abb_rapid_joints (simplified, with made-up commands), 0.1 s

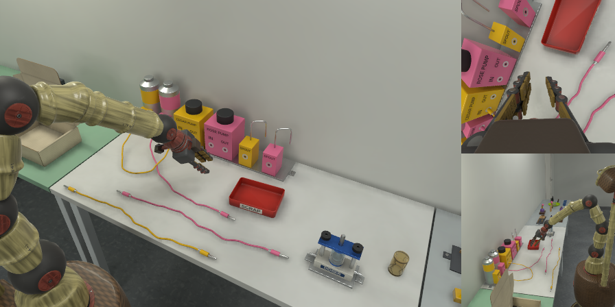R joints 12 -9 28 110 1 16 51, 599 -121 130, 55 -12 -83, -77 -46 -44, 33. Torso joints 46. Base. Camera -202 -669 954, 68 38 -63, 48 -88 0
MoveAbsJ [12.2,-8.6,28.3,110.2,0.6,16.0,51.5], v10, fine, tool0;
g_MoveTo 32.6;
Set_torso [45.6];
Set_base [0.0,0.0,0.0];

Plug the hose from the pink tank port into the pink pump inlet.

MoveAbsJ [15.4,-7.3,27.0,108.8,-0.3,22.5,57.4], v200, fine, tool0;
